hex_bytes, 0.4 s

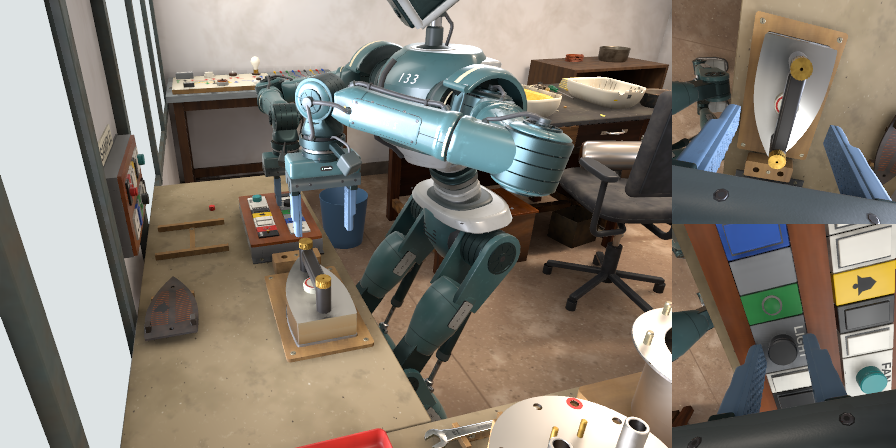R -123 499 1138, -1 100 0, -96 -1 -27, 34. L -22 364 726, 0 100 0, -96 0 -26, 75. Base. Camera 560, 0 45 89, 100 0 0

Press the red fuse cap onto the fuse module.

7C685B73F800800800BF8800800800800800800521800800800
